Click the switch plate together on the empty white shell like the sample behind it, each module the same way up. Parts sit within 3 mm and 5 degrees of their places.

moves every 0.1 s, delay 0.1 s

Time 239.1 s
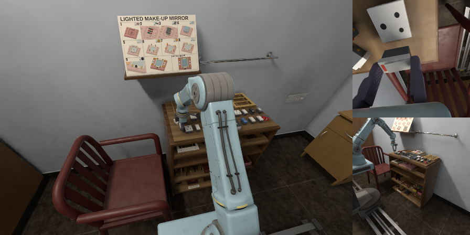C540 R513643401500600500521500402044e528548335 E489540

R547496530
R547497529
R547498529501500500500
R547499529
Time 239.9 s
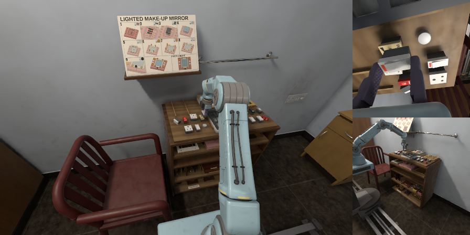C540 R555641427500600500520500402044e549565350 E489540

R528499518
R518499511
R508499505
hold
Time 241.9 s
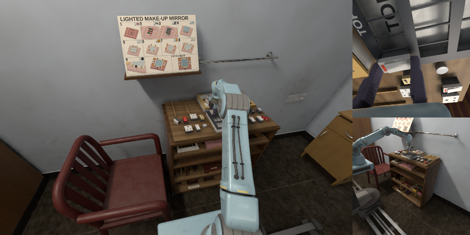C540 R564648433499600500520500402044e554576355 E489540

hold
R500507500
R500514500
R500518500
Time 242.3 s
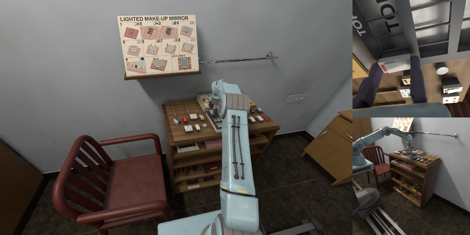C540 R564650433499600500520500402044e554577356 E489540

R500517500
R500518500
R500518500
hold
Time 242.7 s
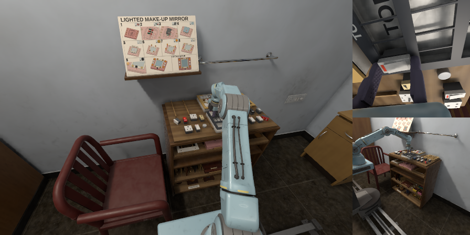C540 R564652434500600502521502402044e555577356 E489540

hold
R500508500
R500501500498500500510
R500499500498500500509
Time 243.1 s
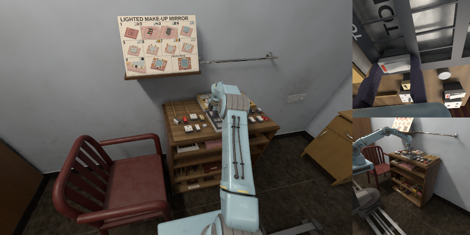C540 R564651434500600501521501402047e554577356 E489540

R500499500
hold
R500498500
R500493500
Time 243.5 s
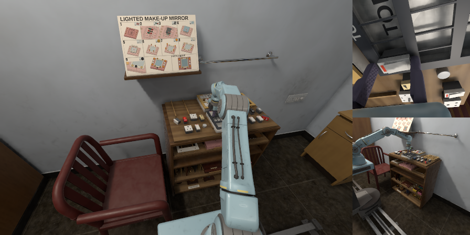C540 R564651433499600499521500402053e554577356 E489540

R497488500501499499500
R487487497503497496500
R474489494505494492503
R462493490508491488500
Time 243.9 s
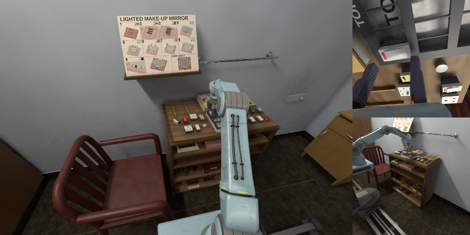C540 R559646432506600504525502403054e549570353 E489540

R454499488510489486500e453468481
R450501487510489485500e448474481
R449502488510488484500
R450502488510488483500
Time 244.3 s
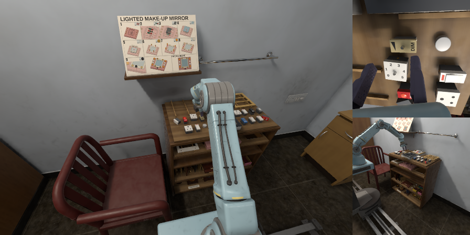C540 R538646427525594521543509410056e528559345 E489540

R450502487509489483500
R451503487508490482500
R452503488508490482500
R454506489506491483500
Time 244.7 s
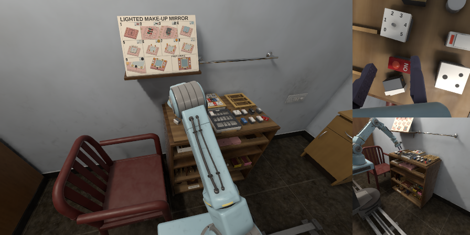C540 R514648421545580540560506421056e502558336 E489540

R459508490505493485500
R472508493503495490500
R483505496502497494500
R493503499501499497500
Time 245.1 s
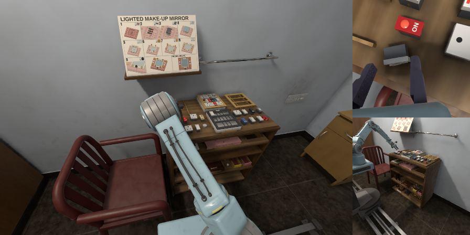C540 R503650418553571546566500425056e487564331 E489540

hold
hold
hold
R502506502
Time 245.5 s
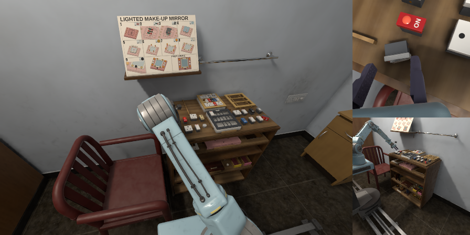C540 R503650418553571547566500425056e486565330 E489540

R505512504500501500500
R505514505
R504511504
R504511503
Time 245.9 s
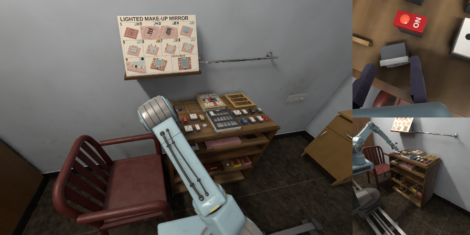C540 R505656420554571546565500424056e486568333 E489540

R503510503
R501506503
R499502502
hold
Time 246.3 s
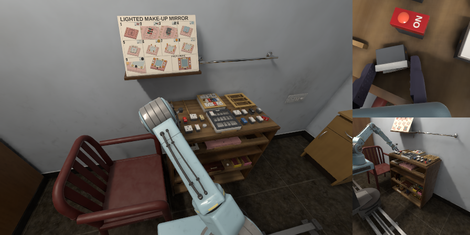C540 R505658421554571546565500424056e485570335 E489540

R499500501
R500500500500500500479
R500500500
hold
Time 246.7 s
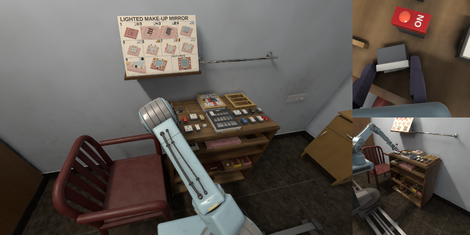C540 R505658421554571546565500424048e485571335 E489540

hold
hold
hold
hold
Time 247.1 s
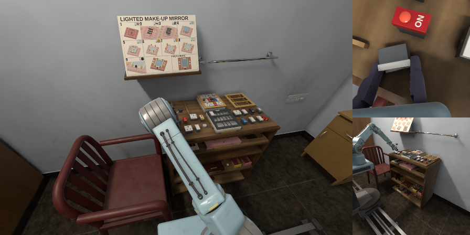C540 R505658421554571546565500424044e485571335 E489540

hold
R500496500500500501500
R500492500499501504500
R500492499494504515500
R500496499490506525500
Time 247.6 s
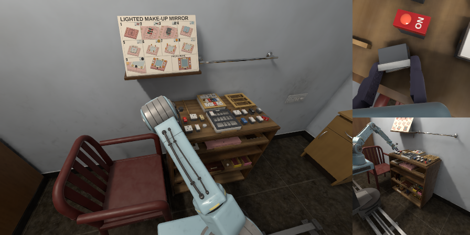C540 R505656421548577542563503423044e492566336 E489540

R500497500488507531500
R498497500488507533500
R498497500487508534500
R498497500487508533500
